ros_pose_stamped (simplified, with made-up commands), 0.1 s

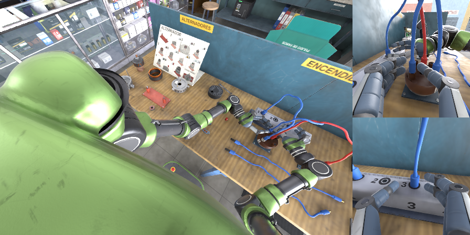R 698 -318 85, 97 15 -21, 18 -98 12, 50, tips 0 -34 145, 12 34 146, -12 33 147. L 606 -203 98, 19 -98 -4, -98 -19 -7, 21, tips 0 20 145, 12 -18 146, -12 -18 146. Base. Camera 87 38 707, 38 29 -88, 61 -79 0
right_pose: {position: {x: 0.6981, y: -0.3177, z: 0.0846}, orientation: {x: -0.769, y: -0.107, z: -0.630, w: 0.010}}
right_gripper: {position: 0.0502}
right_thumb: {thumb_x: 0.0000, thumb_y: -0.0337, thumb_z: 0.1454}
right_index: {index_x: 0.0115, index_y: 0.0338, index_z: 0.1465}
right_middle: {middle_x: -0.0115, middle_y: 0.0333, middle_z: 0.1466}
left_pose: {position: {x: 0.6064, y: -0.2028, z: 0.0979}, orientation: {x: 0.540, y: -0.476, z: 0.550, w: 0.424}}
left_gripper: {position: 0.0212}
left_thumb: {thumb_x: 0.0000, thumb_y: 0.0203, thumb_z: 0.1454}
left_index: {index_x: 0.0115, index_y: -0.0178, index_z: 0.1460}
left_middle: {middle_x: -0.0115, middle_y: -0.0181, middle_z: 0.1463}
base: {forward: 0.0000, left: 0.0000, turn_left: 0.000}

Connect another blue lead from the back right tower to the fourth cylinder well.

right_pose: {position: {x: 0.6542, y: -0.3291, z: 0.0945}, orientation: {x: -0.769, y: -0.108, z: -0.630, w: 0.010}}
right_gripper: {position: 0.0494}
right_thumb: {thumb_x: 0.0000, thumb_y: -0.0347, thumb_z: 0.1453}
right_index: {index_x: 0.0115, index_y: 0.0330, index_z: 0.1465}
right_middle: {middle_x: -0.0115, middle_y: 0.0322, middle_z: 0.1466}
left_pose: {position: {x: 0.5896, y: -0.1575, z: 0.1155}, orientation: {x: 0.581, y: -0.451, z: 0.550, w: 0.396}}
left_gripper: {position: 0.0235}
left_thumb: {thumb_x: 0.0000, thumb_y: 0.0212, thumb_z: 0.1453}
left_index: {index_x: 0.0115, index_y: -0.0198, index_z: 0.1460}
left_middle: {middle_x: -0.0115, middle_y: -0.0194, middle_z: 0.1463}
base: {forward: 0.0000, left: 0.0001, turn_left: 0.000}
